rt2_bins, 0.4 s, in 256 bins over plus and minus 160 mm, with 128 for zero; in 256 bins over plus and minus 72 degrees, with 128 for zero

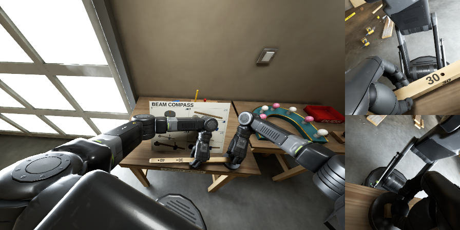R 425 -157 58, 0 -1 -100, -100 1 0, 22, tips 15 27 124, 24 62 125, 6 65 124, -10 42 56, -22 42 51. L 330 42 38, -13 25 -96, 91 42 -1, 18, tips 15 -30 124, 23 -63 125, 7 -63 125, -10 -43 56, -22 -42 51. Base. Head 25 47. Camera 65 34 657, 62 29 -73, 42 -91 0

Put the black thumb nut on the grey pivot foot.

0 127 129 128 129 128 50 236 128 128 128 128 128 128 128 128 128 128 128 128 128 128 128 128 128 128 128 128 128 245 128 128 128 128 128 128 128 128 128 128 128 128 128 128 128 128 128 128 128 128
